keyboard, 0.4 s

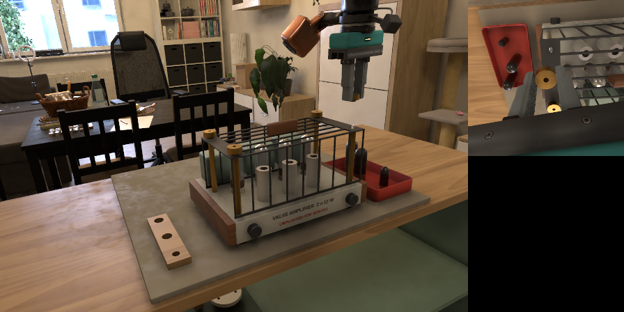R 241 132 691, 0 100 0, -82 0 -57, 26. Camera 399, -2 35 94, 100 6 0

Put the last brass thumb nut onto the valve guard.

> f9 s6 q38 x26
